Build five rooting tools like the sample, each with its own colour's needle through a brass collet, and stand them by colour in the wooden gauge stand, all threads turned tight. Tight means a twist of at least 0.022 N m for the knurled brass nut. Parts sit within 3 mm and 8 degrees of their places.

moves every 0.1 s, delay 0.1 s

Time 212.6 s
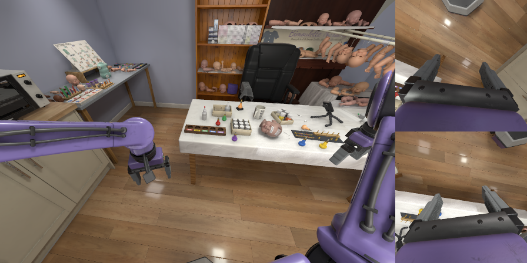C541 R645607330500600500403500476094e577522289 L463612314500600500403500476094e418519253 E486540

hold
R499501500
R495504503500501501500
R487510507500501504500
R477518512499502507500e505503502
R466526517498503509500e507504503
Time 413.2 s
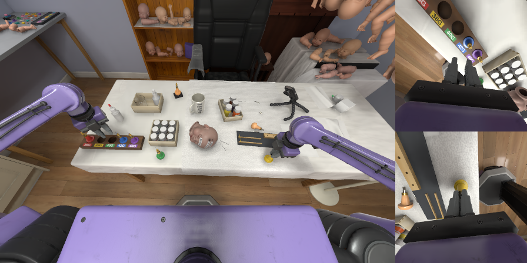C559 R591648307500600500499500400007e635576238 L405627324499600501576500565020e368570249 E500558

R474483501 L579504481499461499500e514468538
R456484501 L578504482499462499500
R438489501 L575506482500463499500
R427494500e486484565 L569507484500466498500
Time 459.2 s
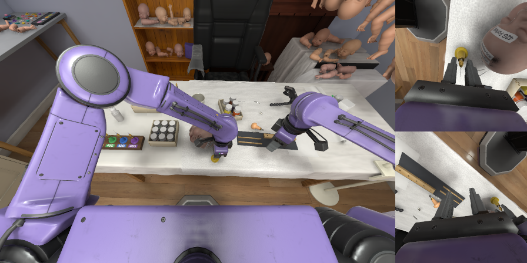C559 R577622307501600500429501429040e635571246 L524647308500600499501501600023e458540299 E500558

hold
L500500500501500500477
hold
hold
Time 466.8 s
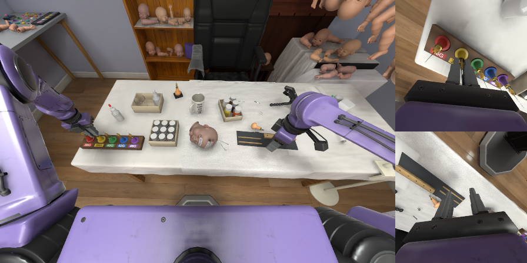C559 R577622307501600500429501429040e635571247 L372645335500600500596500527010e419533294 E500558

L500502500500562500500
L499503500500567499500
L499504500500568499500
L499505500500569500500
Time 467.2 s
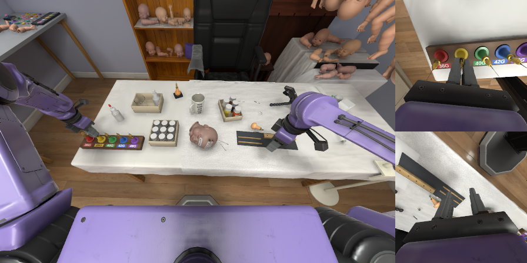C559 R577622307500600500429501429040e634571247 L372645335500600500587500451010e411532290 E500558

L500505500500569500500e475501484
L500505500500569500500e474502483
L500505499499568500500e474503483
L500505499499568500500
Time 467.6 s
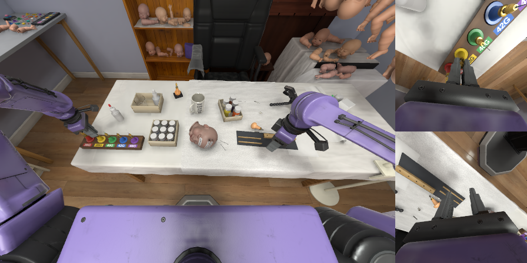C559 R577622307500600500429501429040e634571247 L372645335500600501530501405010e405531286 E500558

L500505499499568499500
L499505499499569499500
L499505499499569499500
L499505499500569500500e474512481
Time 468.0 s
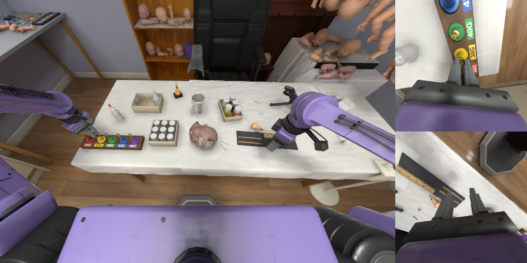C559 R577622307500600500429500429040e634571247 L372645335500600500440500420010e394533278 E500558

L500505499500568500500e474514480
L500505499500568500500e474517481
L499505499499569500500e476518482
L499505499499569500500e477520483
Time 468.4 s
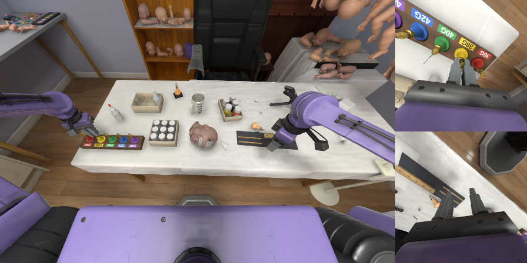C559 R577622307500600500429501429040e634571247 L372645335500600501402500481010e388536273 E500558

L499505499499569500500e478522483
L499505499499568500500e479523482
L499505499499568500500
L499505499500568500500
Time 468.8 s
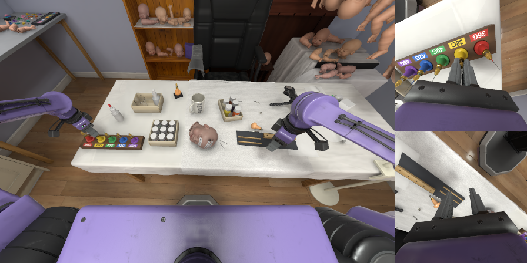C559 R577622307500600500429500429040e634571247 L372645335500600500421500561010e380543266 E500558

L499505499500569500500
L499505499500569500500e486524487
L499505499499569500500e488524489
L499505499499568500500e490523490
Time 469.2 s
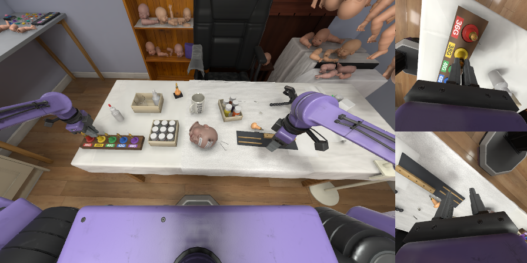C559 R577622307500600500429500429040e634571247 L372645335500600500505500600010e373553260 E500558

L499505499500568500500e492520491
L499505499500565499500e493519492
L499505499500545500500
L498505500500523500500
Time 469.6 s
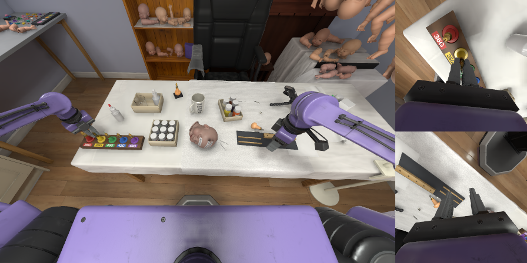C559 R577622308500600500429501429040e634571247 L372645335500600500572500569010e371559257 E500558

hold
L499504500499497500510
L499502499499475500508
L499500499499452500500
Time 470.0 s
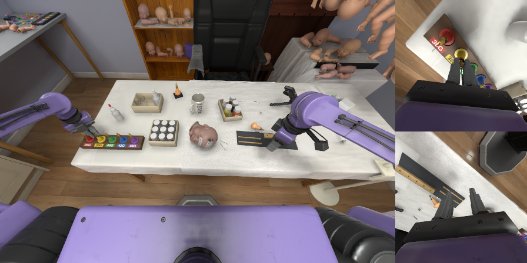C559 R577622307501600500429501429040e635571247 L372646335500600500571500571018e371558258 E500558

L500496500500437500500e505485505
L501497500500432500500e507483507
L501499500500432500500
L499500500500432500500
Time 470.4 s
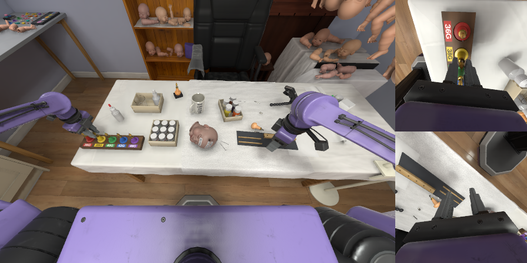C559 R577622307501600500429501429040e635571247 L372645335500600500509500600018e373554259 E500558

L499500500500432500500e512478512
L500499500500432500500
L501499500500432500500e515479515
L500500500499432500500
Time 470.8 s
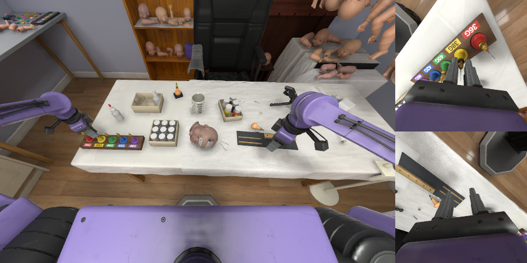C559 R577622307501600500429501429040e635571247 L372645335500600500424500565018e379544265 E500558

L500500500499432500500
L500500500500432500500e520482517
L500500500500432500500
L500500499500432500500
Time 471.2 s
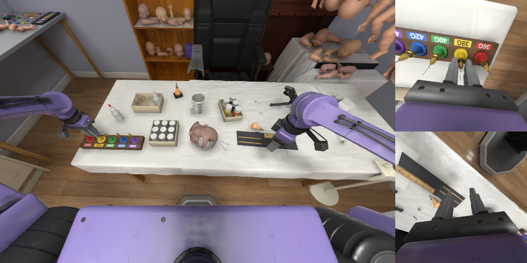C559 R577622307501600500429501429040e635571246 L372645335500600500401500486018e386537271 E500558

L500499500500432500500e523486519
L500499500500432500500
L500500500500432500500
L500500500500432500500
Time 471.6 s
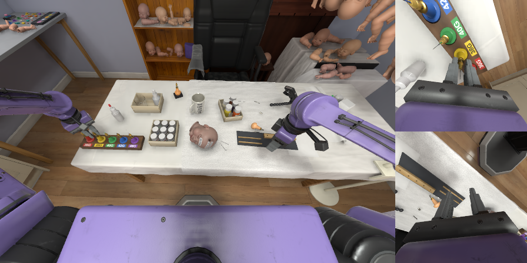C559 R577622307501600500429501429040e635571247 L372645335500600500445500417018e395533278 E500558

L500500500500432500500e523495518
L500500500500436500500
L500500500500456500500
L500500500500478500500
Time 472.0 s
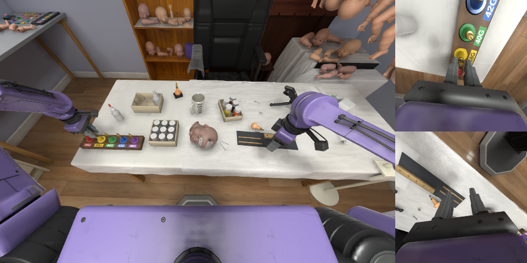C559 R577622307501600500429501429040e635571247 L372645335500600500512500401018e401531282 E500558

L500500500
hold
hold
L500500500500477500500
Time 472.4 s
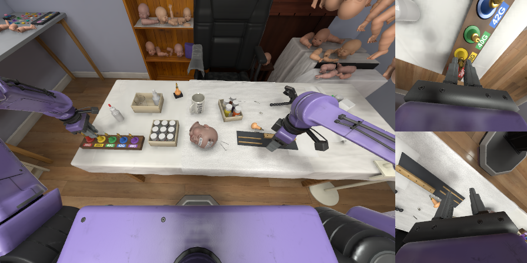C559 R577622307501600500429501429040e635571247 L372645335500600500523500403018e403531284 E500558

L500500500500453500500
L500500500500436500500
L500499500500433500500e521502515
L500499500500433500500
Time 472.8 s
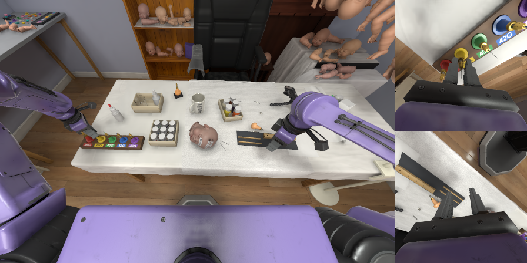C559 R577622307501600500429501429040e635571246 L372645335500600500578500438018e410531288 E500558

L500500500500432500500
L500500500500432500500
L500500500500436500500
L500500500500456500500
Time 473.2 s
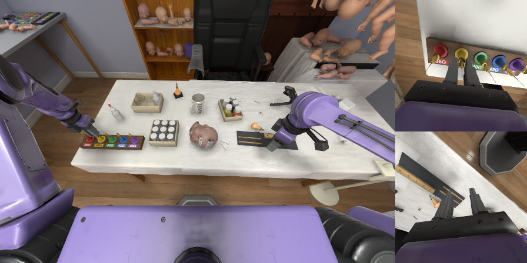C559 R577622307501600500429501429040e635571247 L372645335500600500599500516018e418532293 E500558

L500500500500482500482
L500501499500517500500
L499502499500545500500
L500503500500562500500
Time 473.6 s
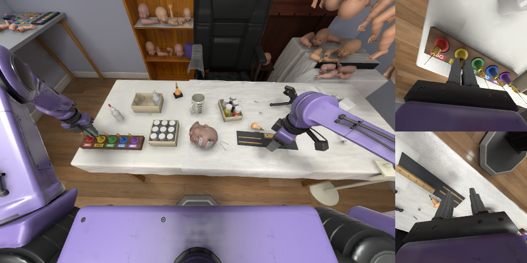C559 R577622307501600500429501429040e635571247 L372645335500600500599500511010e417532293 E500558

L500504500500568500500e476497486
L500504500500569500500e475498485
L499505500500569500500e474499485
L499505500500569500500e475501485
